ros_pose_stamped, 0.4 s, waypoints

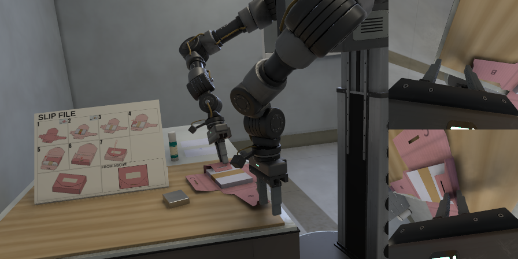R 396 -103 43, -1 43 -90, 2 -90 -43, 17. L 410 260 41, 0 2 -100, 2 -100 -2, 56. Base. Camera 755 966 432, -23 -94 -23, -96 26 -10
right_pose: {position: {x: 0.3965, y: -0.1033, z: 0.0433}, orientation: {x: -0.976, y: -0.009, z: 0.003, w: 0.219}}
right_gripper: {position: 0.0171}
left_pose: {position: {x: 0.4098, y: 0.2601, z: 0.0410}, orientation: {x: -1.000, y: -0.008, z: 0.001, w: 0.010}}
left_gripper: {position: 0.0563}
base: {forward: 0.0000, left: 0.0000, turn_left: 0.000}

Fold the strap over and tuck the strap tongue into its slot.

right_pose: {position: {x: 0.3967, y: -0.1041, z: 0.0409}, orientation: {x: -0.976, y: -0.009, z: 0.002, w: 0.217}}
right_gripper: {position: 0.0168}
left_pose: {position: {x: 0.4103, y: 0.2605, z: 0.0328}, orientation: {x: -1.000, y: -0.007, z: 0.000, w: 0.011}}
